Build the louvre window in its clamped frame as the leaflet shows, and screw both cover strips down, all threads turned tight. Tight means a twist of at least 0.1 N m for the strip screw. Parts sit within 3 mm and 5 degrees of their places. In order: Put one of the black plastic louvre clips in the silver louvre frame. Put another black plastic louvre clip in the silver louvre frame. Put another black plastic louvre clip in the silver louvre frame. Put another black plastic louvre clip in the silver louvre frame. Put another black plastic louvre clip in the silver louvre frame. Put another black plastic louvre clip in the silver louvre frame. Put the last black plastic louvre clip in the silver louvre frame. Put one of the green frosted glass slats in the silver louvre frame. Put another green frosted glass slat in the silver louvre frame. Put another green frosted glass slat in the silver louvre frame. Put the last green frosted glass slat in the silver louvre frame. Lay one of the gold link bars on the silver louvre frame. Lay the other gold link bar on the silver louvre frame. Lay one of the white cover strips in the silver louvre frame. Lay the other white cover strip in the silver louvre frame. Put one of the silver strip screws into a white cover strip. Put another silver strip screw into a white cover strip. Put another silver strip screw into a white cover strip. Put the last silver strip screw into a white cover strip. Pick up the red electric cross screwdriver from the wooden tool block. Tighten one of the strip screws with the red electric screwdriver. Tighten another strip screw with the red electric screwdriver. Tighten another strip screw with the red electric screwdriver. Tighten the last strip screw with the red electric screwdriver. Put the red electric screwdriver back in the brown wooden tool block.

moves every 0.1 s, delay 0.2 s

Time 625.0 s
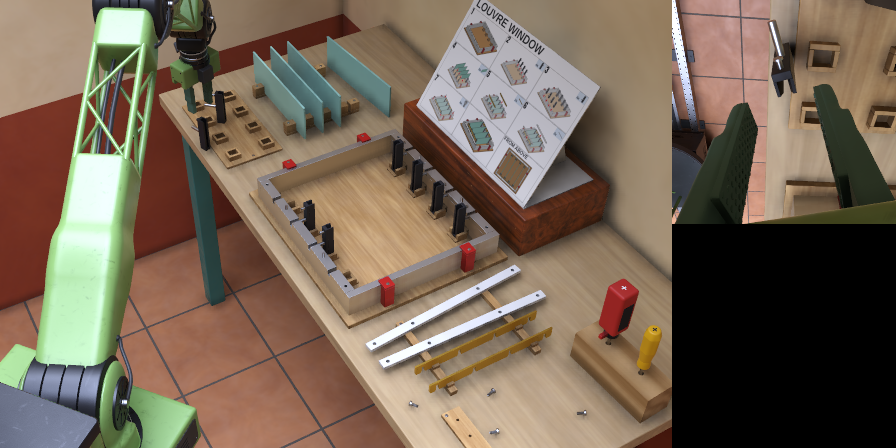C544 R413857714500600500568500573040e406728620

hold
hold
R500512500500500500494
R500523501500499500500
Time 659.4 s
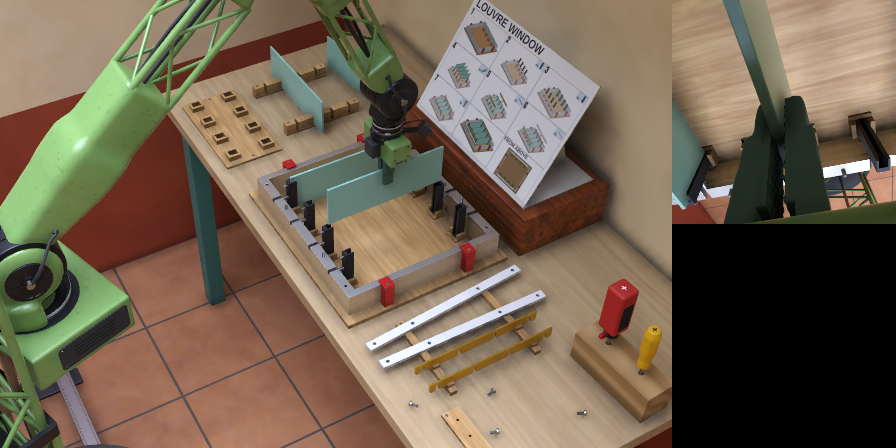C544 R520845632500600500548500412005e466683602

R499503500
R499508499500501500500
R499509500
R500507500
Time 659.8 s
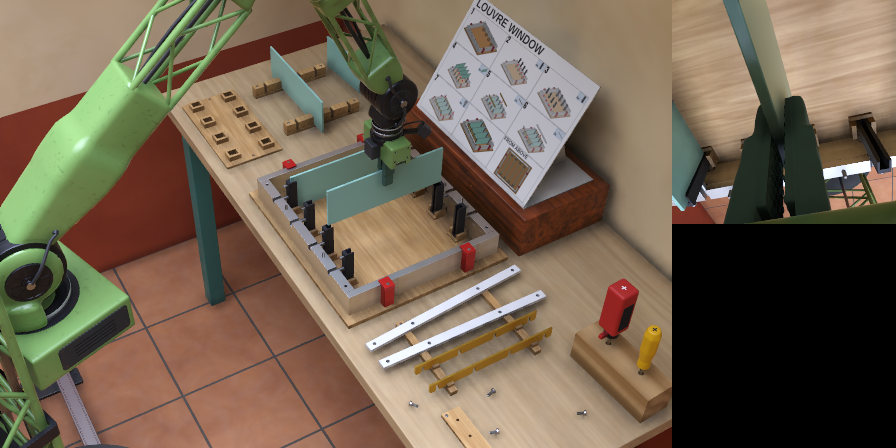C544 R519847632500600500548500412005e467684603

R500503500
R500501500
hold
hold
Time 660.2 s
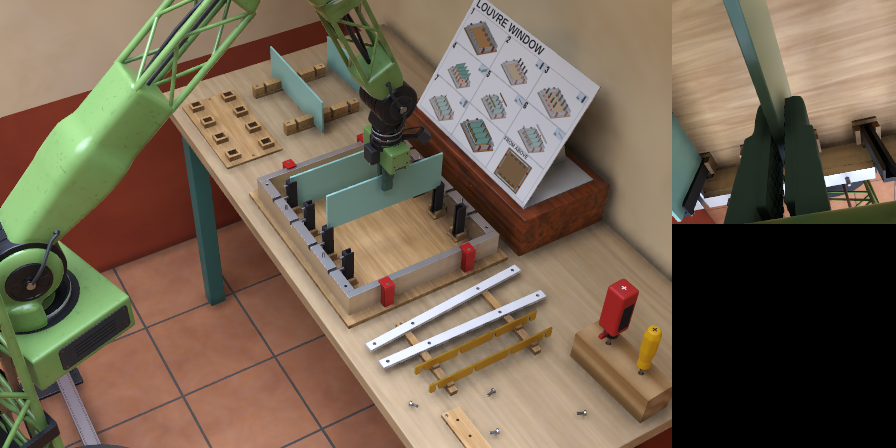C544 R519849632500600500547500412005e468686603

R500512500
R500527500
R501535500
R500533499
R499526500
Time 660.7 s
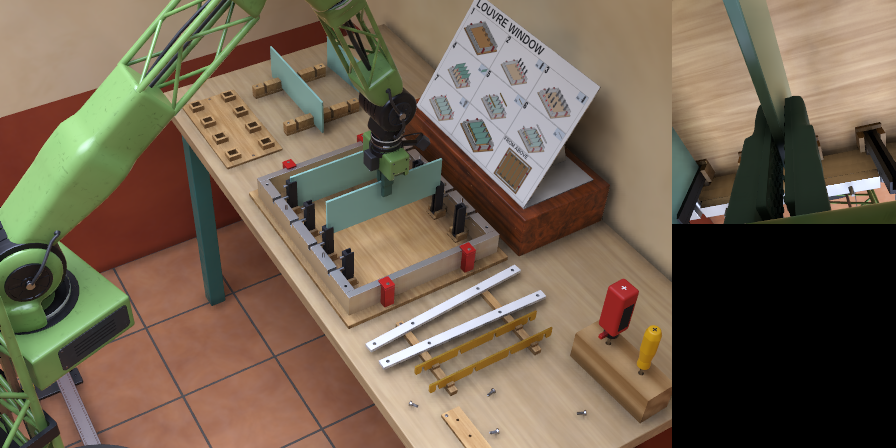C544 R519857632500600500547500412005e473693606

R500519500
R499508500
R500501500
hold
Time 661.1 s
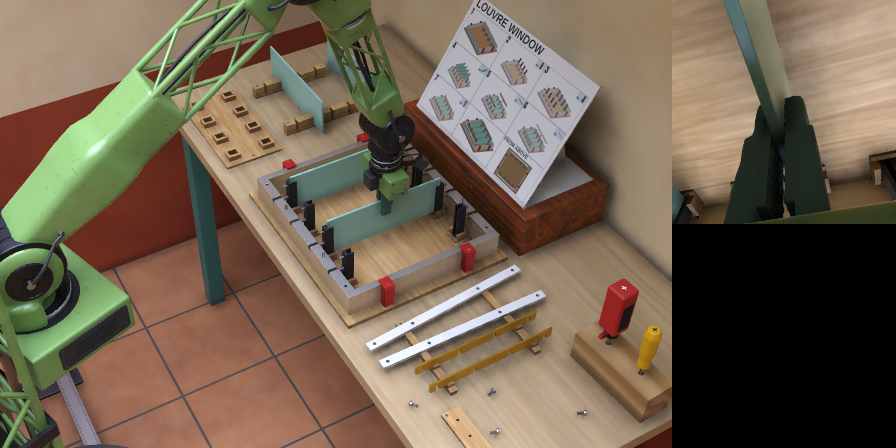C544 R519868632500600500547500412005e477699609

hold
R500500500500500500516
hold
hold
